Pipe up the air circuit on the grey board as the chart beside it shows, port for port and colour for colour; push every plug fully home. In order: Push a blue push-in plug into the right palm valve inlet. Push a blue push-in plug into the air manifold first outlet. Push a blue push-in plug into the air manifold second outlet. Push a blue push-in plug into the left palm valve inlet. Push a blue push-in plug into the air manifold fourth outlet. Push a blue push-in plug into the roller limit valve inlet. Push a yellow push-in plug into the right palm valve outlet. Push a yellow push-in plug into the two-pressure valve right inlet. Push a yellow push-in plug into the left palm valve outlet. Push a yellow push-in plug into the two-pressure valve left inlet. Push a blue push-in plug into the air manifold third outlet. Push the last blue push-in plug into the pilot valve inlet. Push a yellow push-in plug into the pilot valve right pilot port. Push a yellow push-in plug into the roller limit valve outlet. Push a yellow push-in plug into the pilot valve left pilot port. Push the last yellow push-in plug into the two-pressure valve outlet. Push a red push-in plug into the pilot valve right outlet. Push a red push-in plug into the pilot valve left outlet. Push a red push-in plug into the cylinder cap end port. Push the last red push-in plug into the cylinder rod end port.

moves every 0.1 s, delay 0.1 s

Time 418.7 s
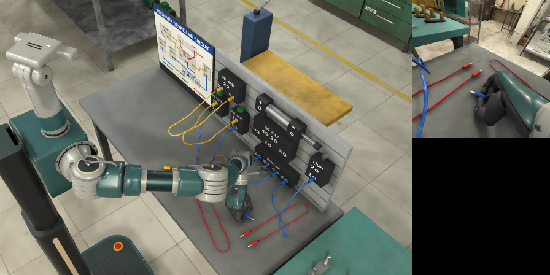C548 R537814442536590475444500417002t519534605i519558606m506544573r490541565l479539559e502726420

Rt499505499i500494499m500500497r500500497
Rt499505499m500500497l500500497
Rt499507498i501493498m500500497r500500497l500500498
R498504499t500513494i502488494m500500497l500500498
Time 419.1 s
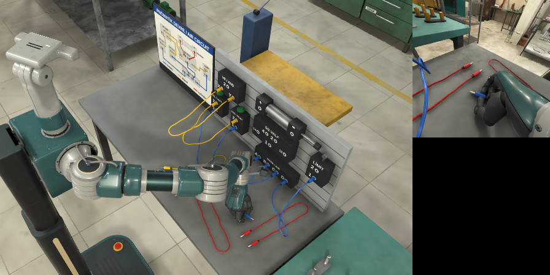C548 R537814442536590475444499417000t519535605i519557606m507544569r490541561l479540556e502726420

R498501499t501517491i503485492m500500497r500501497l500501498
R499494499t501518491i503483491m500500497l500501498
R498485499t501518490i502482489m500500497l500501498
R498472500t501516491i503484490r499501498
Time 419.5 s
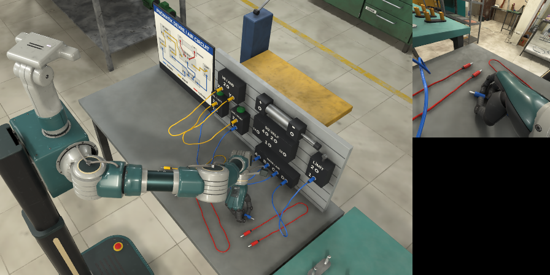C548 R537814442536590475444499417000t519536605i519557607m507544565r490541558l479540553e502726419

R498463500500499499500t501512494i503488493m500501498l500501498
R499459502500497499500t500508497i501492496m500501498
R499459506501494500500t501509496i502491495r500501499l500501499
R499463512502488499500
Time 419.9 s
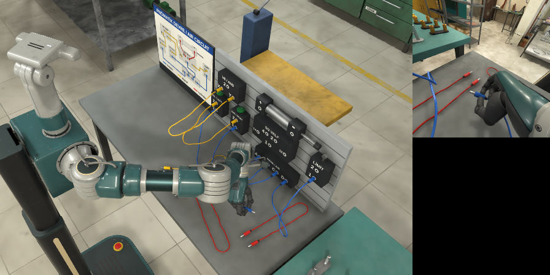C548 R537798443537590477447500415000t518535606i519556608m507545562r490542556l478542551e503715413

R499468518503482498500t501508496i502492496
R499474525505475499500i501492495m500500501r500501500
R499477530506469499500
R499480532507466499500
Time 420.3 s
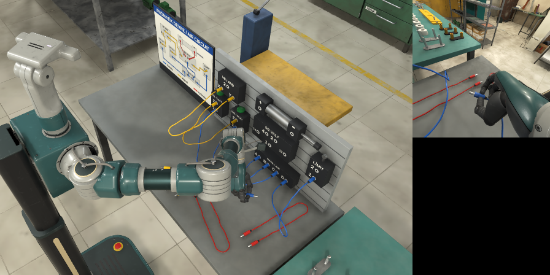C548 R537786450543590491469505405000t518535606i519556608m507545562r490543556l478542550e503709410

R500481532508465500500e498485489
R501481532508465501500e497485486
R501481533507465502500
R503483532506468502500t501509495i502491495
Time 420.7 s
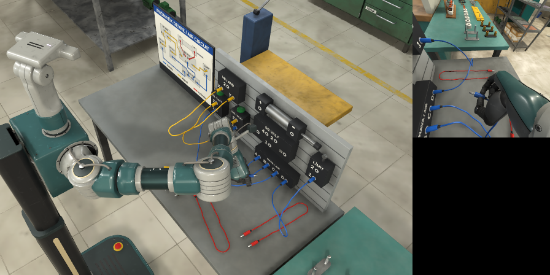C548 R538778465539589522518516403000t518535606i519556607m507545563r490543556l478542550e502702406

R507486531506472502500
R511492529504478502500t501511494i502489493
R515497527503484502500t501513493i502487492
R516501523502491501500t502515491i502485490
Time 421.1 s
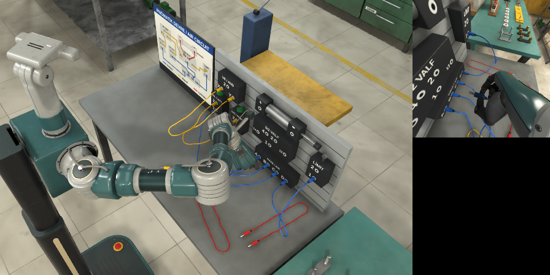C548 R540773478523588542555524420000t519535606i521556608m507545563r490543556l478542550e501701403

R516504517t503518490i500484489
R512504511500499500500t503519488i502483488
R507503506t502515491i503487491m500500499
R502501503t502510495i502490494r500500499
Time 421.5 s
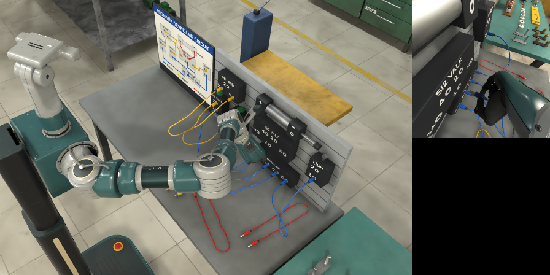C548 R547774486518588544561526425000t518536606i519556607m507545563r490543556l478542550e502702408

R500499501t502508496i502492495
hold
hold
hold
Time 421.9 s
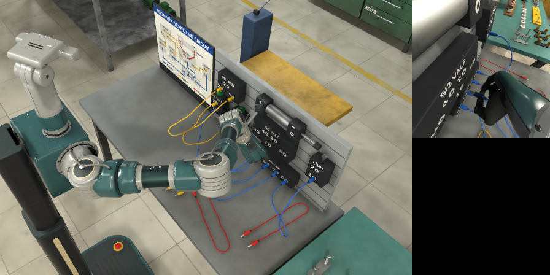C548 R548775487518588544561526425000t519535606i520556608m507545562r490543555l478542550e502702409

hold
R503498502498500502500
R507497505497500504500
R509497508496500505500
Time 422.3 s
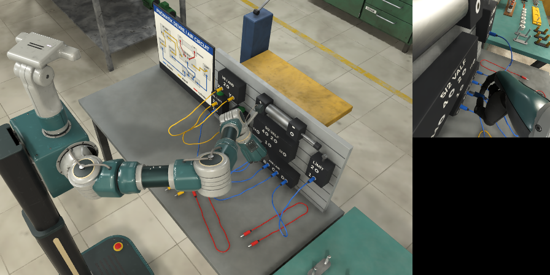C548 R549775487517588544561526425000t519535606i520556608m507545562r490543555l478542550e502702410

R508497507497500504500
R505497505
R503499502
hold
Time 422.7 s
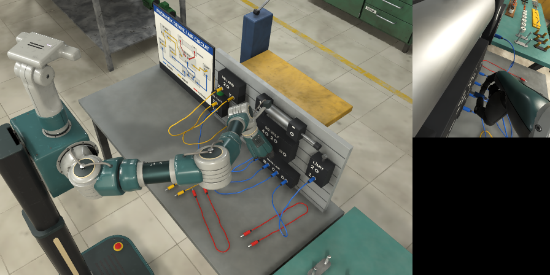C548 R553774490512591540559526424000t519535606i520556608m507545562r490543555l478542550e502703416

R499499501
hold
hold
hold
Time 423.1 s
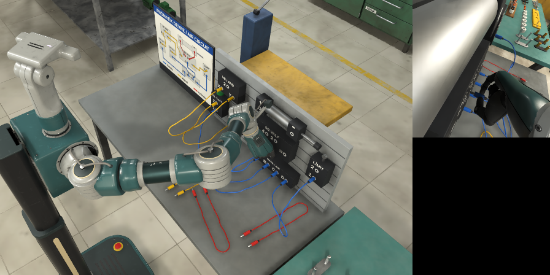C548 R553774490512591540559526424000t519535606i520556608m507545562r490543555l478542550e502703416

R499499501
hold
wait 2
R500499501t502510495i501490494m500500501r500500501
R500498501t502512494i501488492
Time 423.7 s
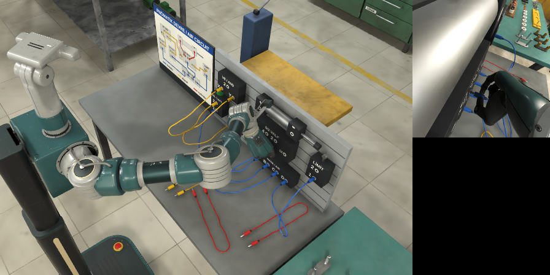C548 R553774490512591540559526424000t519535606i520556608m507545562r490543555l478542550e502703416

R500498502t502515492i501486490
Rt503517490i501483488
R501499502500501500500t504519489i503482487
R502499502500502500500t504521487i504481486
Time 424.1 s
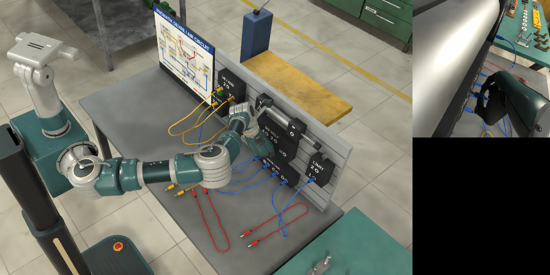C548 R553774491512591540559526424000t519536606i519556607m507545563r490543556l478542550e502703417

R503499503500503500500t504523485i505479484
R504499504500503500500
R504499505500504500500
R506498506500504499500
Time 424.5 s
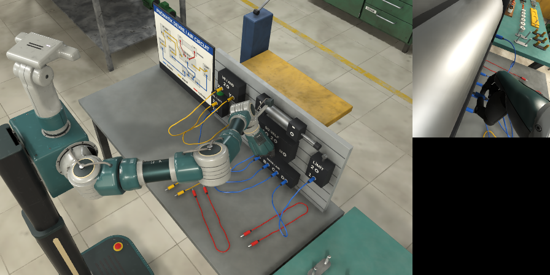C548 R554774492513591540557526422000t518536606i519556608m507545563r490543556l478542550e502703419

R508499507500503499500
R508498507
R507499506
R507499505t504522485
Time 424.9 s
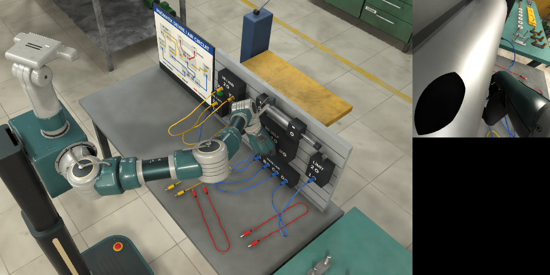C548 R556773493515591539554526420000t517536606i519556608m507545563r490543556l478542550e502704422

hold
R506499505
hold
hold
